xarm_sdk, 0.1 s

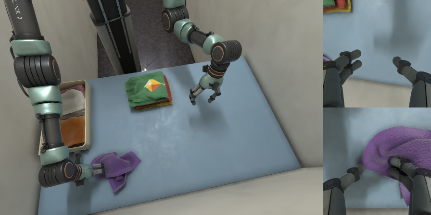R 575 -412 24, 1 5 -100, 19 98 5, 48, tips 0 -33 146, 12 33 147, -12 32 146. L 555 152 157, 17 -24 -96, 39 91 -16, 61, tips 0 39 146, 12 -38 147, -12 -38 147. Base. Camera 729 -149 760, -35 20 -92, 49 87 0
right.set_servo_cartesian([575.2, -411.7, 23.9, 177.4, 0.1, 169.1])
right.set_gripper_position(323)
right.move_thumb(0.0, -32.7, 145.8)
right.move_index(11.5, 32.5, 146.8)
right.move_middle(-11.5, 32.1, 146.3)
left.set_servo_cartesian([555.1, 152.1, 157.1, -170.7, 14.2, 159.3])
left.set_gripper_position(409)
left.move_thumb(0.0, 39.4, 145.9)
left.move_index(11.5, -38.4, 146.7)
left.move_middle(-11.5, -38.3, 146.9)
base.move(0.0, 0.0, 0.0)

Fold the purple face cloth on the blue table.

right.set_servo_cartesian([575.9, -411.4, 18.1, 177.4, 0.1, 169.1])
right.set_gripper_position(325)
right.move_thumb(0.0, -32.7, 145.9)
right.move_index(11.5, 32.0, 146.7)
right.move_middle(-11.5, 32.2, 146.3)
left.set_servo_cartesian([555.4, 152.1, 157.0, -170.6, 14.3, 159.3])
left.set_gripper_position(410)
left.move_thumb(0.0, 39.6, 145.9)
left.move_index(11.5, -38.3, 146.7)
left.move_middle(-11.5, -38.8, 147.0)
